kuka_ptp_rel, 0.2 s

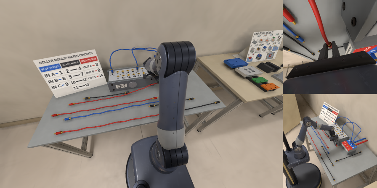R joints 2 36 84 -37 61 -80, 540 -135 888, 6 -52 -85, 99 11 0, 15. Torso joints 404. Base. Head -11 50. Camera 16 138 1425, 62 -13 -77, -20 -98 0

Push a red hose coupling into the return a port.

PTP_REL {A1 2.15, A2 -0.80, A3 -4.25, A4 6.96, A5 5.44, A6 -1.69}
GRIP(0.5)
